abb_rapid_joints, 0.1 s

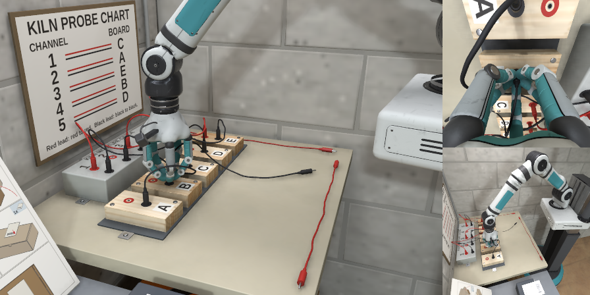R joints -21 46 94 -1 39 65, 593 204 58, 0 -1 -100, 73 -69 1, 9, tips 0 -12 144, 12 -4 145, 8 10 144, -7 10 145, -11 -4 145. Torso joints 767. Base. Camera 34 858 468, 50 -78 -38, -84 -54 0
MoveAbsJ [-21.0,46.3,94.5,-0.5,39.0,64.7], vmax, fine, tool0;
g_MoveTo 8.8;
Set_thumb [0.0,-12.0,144.4];
Set_index [11.7,-3.9,144.5];
Set_middle [7.7,10.3,144.3];
Set_ring [-7.1,10.2,144.7];
Set_little [-10.9,-3.9,144.6];
Set_torso [766.9];
Set_base [0.0,0.0,0.0];

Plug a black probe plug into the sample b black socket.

MoveAbsJ [-21.0,46.1,94.6,-0.4,39.0,64.6], vmax, fine, tool0;
g_MoveTo 37.4;
Set_thumb [0.0,-26.5,146.1];
Set_index [26.0,-8.4,146.7];
Set_middle [15.9,22.6,146.5];
Set_ring [-16.3,22.5,146.9];
Set_little [-26.7,-8.4,146.7];
